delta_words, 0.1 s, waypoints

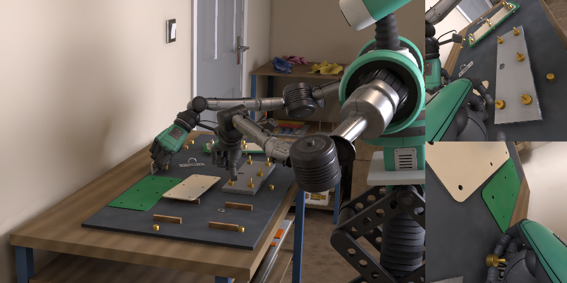R -148 584 1860, -44 88 14, -30 0 -95, 9, tips 17 25 106, 19 55 109, 6 43 74, -10 40 66, -21 39 60. L 59 545 1658, 0 100 1, 10 1 -100, 29, tips 15 -16 107, 16 -78 108, 7 -43 73, -10 -41 63, -22 -40 56. Base. Camera 600, 0 26 97, 100 -1 0

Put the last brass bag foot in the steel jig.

R right 10 up 17 near 1 tipaway 0 close 3t500504500i500499498m500500499r500500499l500500499 L left 54 up 3 near 16 tipaway 1 ccw 3 open 1t500500500i500500500m500500501r500500502l500500502 B500500500
